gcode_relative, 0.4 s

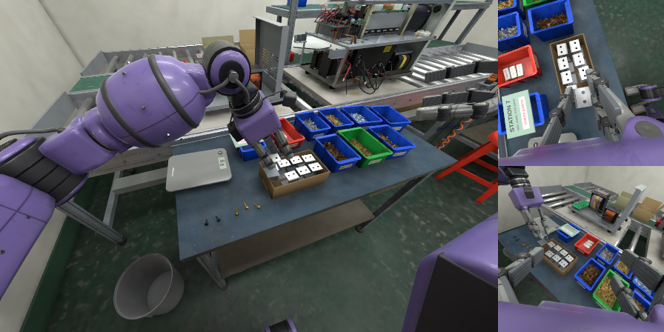R 425 -473 306, 76 45 -47, 51 -86 -1, 128. L 520 -207 157, -4 -46 -89, -100 7 0, 31. Camera 226 -26 472, 64 -22 -74, -33 -94 0

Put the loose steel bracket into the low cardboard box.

T1 G91 G1 X0.0 Y0.0 Z0.0 A0.0 B0.0 C0.0 S128.0
T2 G91 G1 X-11.6 Y-16.4 Z-10.5 A0.3 B0.0 C3.4 S24.8
